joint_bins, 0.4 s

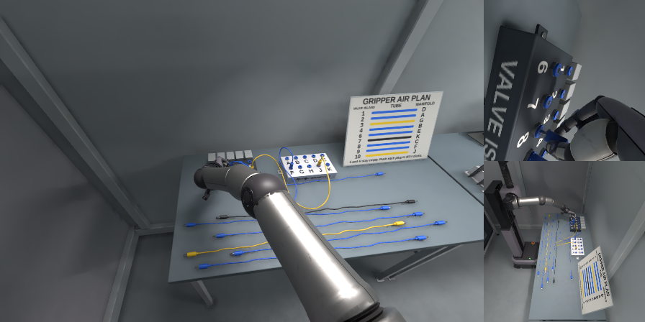R joints 92 -15 27 47 66 53 -128, 673 -21 74, 28 -74 -61, 93 37 -2, 2, tips 13 28 104, 13 49 105, 6 38 54, -8 35 48. Torso joints 823. Base. Camera 131 -9 677, 69 -7 -72, -11 -99 0

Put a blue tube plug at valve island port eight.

123 127 127 122 127 127 127 0 128 128 128 128 128 128 128 128 128 128 129 127 128 128 128 128
